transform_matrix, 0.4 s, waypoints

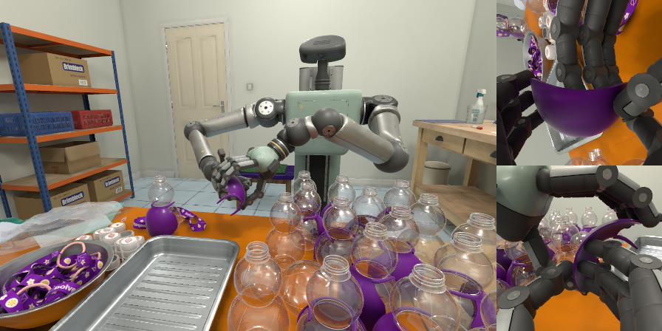R 596 -242 832, 80 60 4, 60 -80 -1, 2, tips 0 -14 144, 23 14 146, 0 5 146, -23 10 146. L 638 -248 838, 42 -68 -60, -39 46 -80, 91, tips 0 55 145, 23 -53 147, 0 -54 147, -23 -43 147. Camera 1229 -74 1061, -95 -21 -25, -21 98 -2
right matrix: -0.027 0.603 0.798 0.596 -0.035 -0.798 0.602 -0.242 0.999 -0.012 0.042 0.832; gripper: 0.002; thumb: 0.000 -0.014 0.144; index: 0.023 0.014 0.146; middle: 0.000 0.005 0.146; ring: -0.023 0.010 0.146
left matrix: -0.817 -0.390 0.425 0.638 -0.573 0.464 -0.676 -0.248 0.067 -0.795 -0.603 0.838; gripper: 0.091; thumb: 0.000 0.055 0.145; index: 0.023 -0.053 0.147; middle: 0.000 -0.054 0.147; ring: -0.023 -0.043 0.147

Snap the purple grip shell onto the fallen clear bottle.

right matrix: -0.027 0.602 0.798 0.596 -0.035 -0.798 0.602 -0.243 0.999 -0.012 0.042 0.832; gripper: 0.022; thumb: 0.000 -0.021 0.144; index: 0.023 0.019 0.146; middle: 0.000 0.018 0.146; ring: -0.023 0.018 0.146
left matrix: -0.817 -0.390 0.424 0.638 -0.573 0.464 -0.676 -0.248 0.067 -0.795 -0.603 0.838; gripper: 0.076; thumb: 0.000 0.030 0.144; index: 0.023 -0.041 0.147; middle: 0.000 -0.040 0.147; ring: -0.023 -0.031 0.146
